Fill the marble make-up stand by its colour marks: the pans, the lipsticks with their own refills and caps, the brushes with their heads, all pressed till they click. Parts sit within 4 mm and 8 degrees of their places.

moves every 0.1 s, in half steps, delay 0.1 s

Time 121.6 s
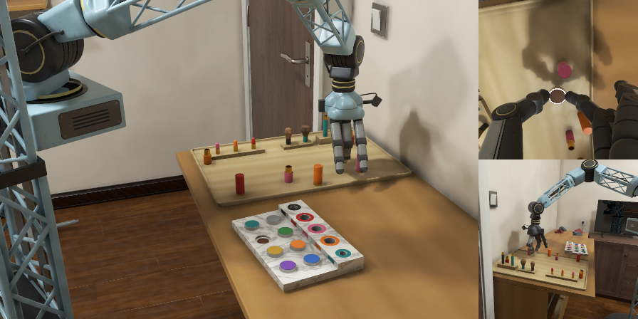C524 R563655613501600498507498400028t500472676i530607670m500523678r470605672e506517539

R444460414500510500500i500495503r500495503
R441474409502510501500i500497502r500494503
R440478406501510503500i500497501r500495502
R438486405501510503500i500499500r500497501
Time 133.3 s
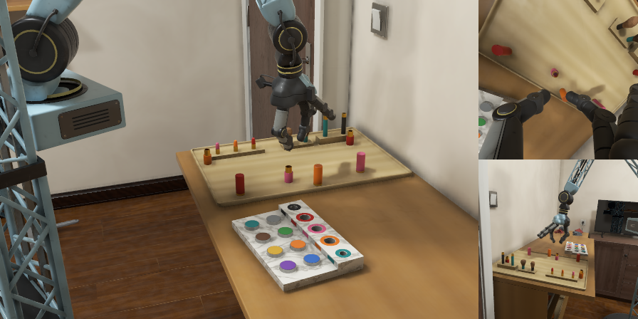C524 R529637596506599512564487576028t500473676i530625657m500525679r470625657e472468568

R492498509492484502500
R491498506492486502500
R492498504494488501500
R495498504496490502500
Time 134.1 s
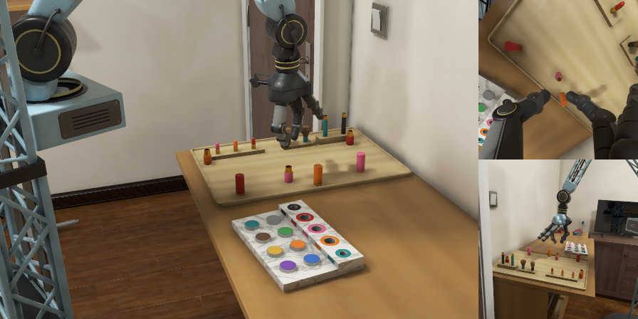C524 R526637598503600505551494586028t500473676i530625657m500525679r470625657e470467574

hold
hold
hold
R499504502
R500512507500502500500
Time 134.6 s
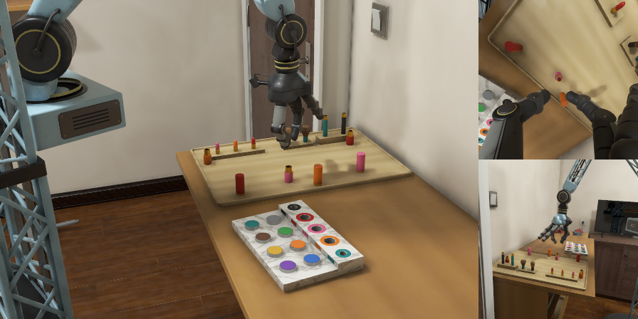C524 R526637597503600505551494586028t500473676i530625657m500525679r470625657e470467574

R499528512500504500500
R499542512500506500500
R499552509500506500500
R500552507
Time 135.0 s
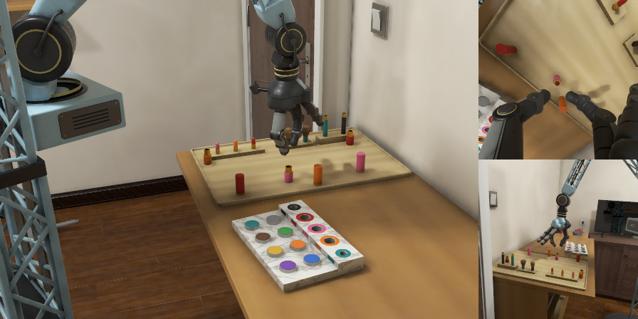C524 R526643600503600505554494584028t500473676i530625657m500525679r470625657e474471577

R499542504500502500500
R499528502
R500514500
hold
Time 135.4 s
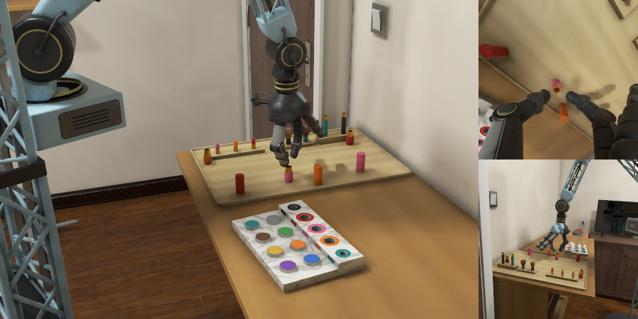C524 R526651600503600505555495584028t500473676i530625657m500525679r470625657e480476580

R500502500
hold
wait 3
R497506501
R494512501498500499500
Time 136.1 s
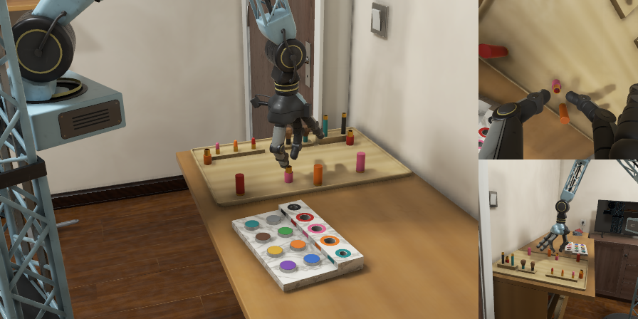C524 R526651600503600505555494584028t500473676i530625657m500525679r470625657e480477580

R494524501
R497530501t500502500m500497500
R501528498t500505500m500494499
R501518498t500508500
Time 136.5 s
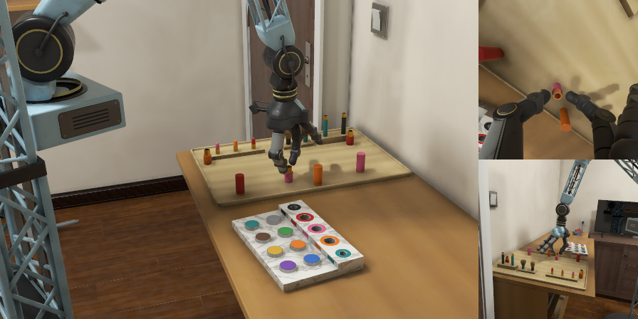C524 R526656600503600504555495584026t500474676i530625657m500523678r470625657e482480582

R500508500t500505500m500494500
Rt500505500m500495500
Rt500505500m500495500
Rt500502499i500499501m500497498r500499501
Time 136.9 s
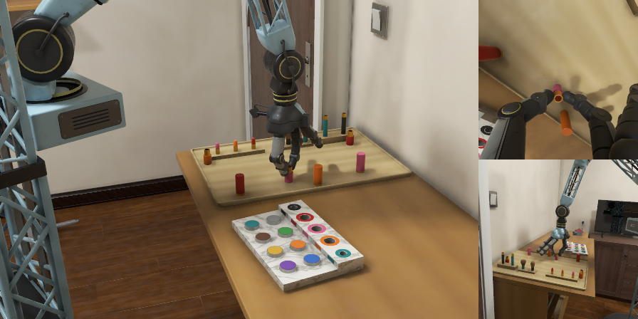C524 R526658600503600504555495584014t500480676i530625657m500518678r470625657e484482582

Rt500505498i500496504m500491496r500496503
Rt500508496i500493506m500486494r500493506
R500498500i500491507r500493506
R500490500t500509497i500490507m500486495r500492506
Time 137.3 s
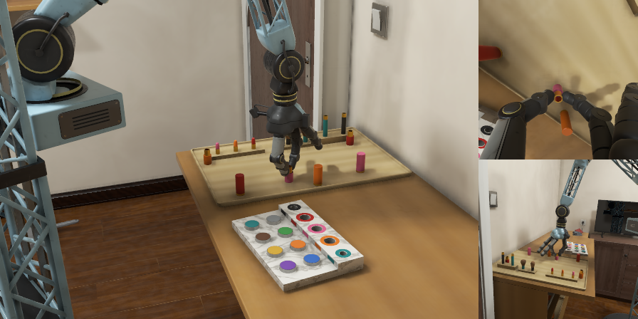C524 R526658600503600504555495584012t500481675i530619662m500516677r470620661e484482582

R499482497i500494505r500492506
R501470484i500498501r500492506
R504462466r500492505
R508464435i500499501r500493505
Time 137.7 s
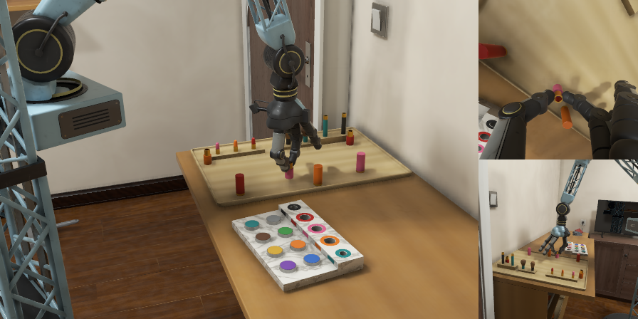C524 R526654598504600504555495584012t500481675i530608670m500516678r470611668e482479581

R513472410i500494503
R517482393i500494503r500496502
R517484389i500497502r500502499
R516488387500502500500i500495502r500502498
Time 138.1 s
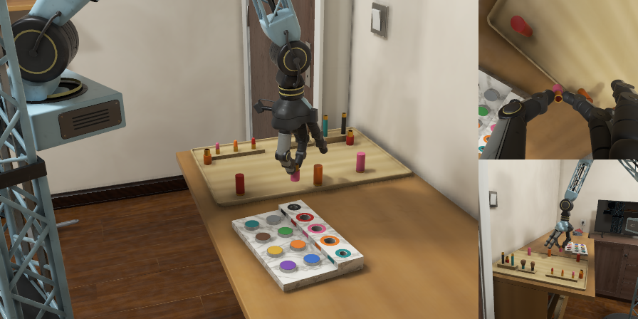C524 R529649580503600504555495584012t500481675i530603673m500516678r470604673e479475567

R515492385r500499500
R515496385i500497501r500498501
R515496385i500496502r500495503
R514498386
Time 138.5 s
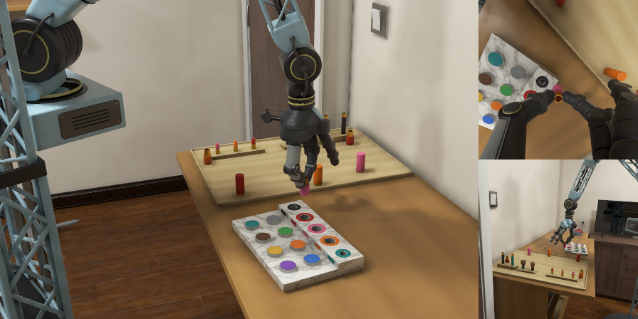C524 R532647557503600505555494583012t500481676i530599674m500516678r470604672e479474550

R515500389
R514504401
R513504417
R509506441497502501500
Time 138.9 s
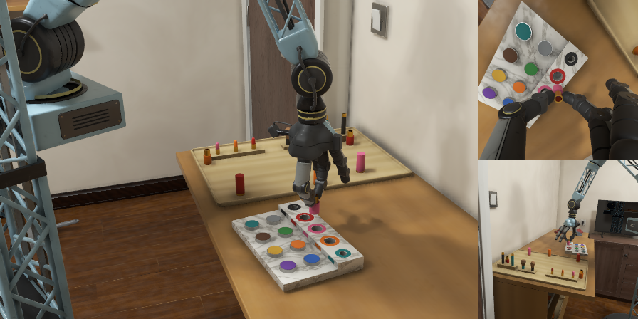C524 R535647536503600505555494583012t500481676i530596676m500516678r470601674e478476535

R504508462
R503508481
R501506491
hold
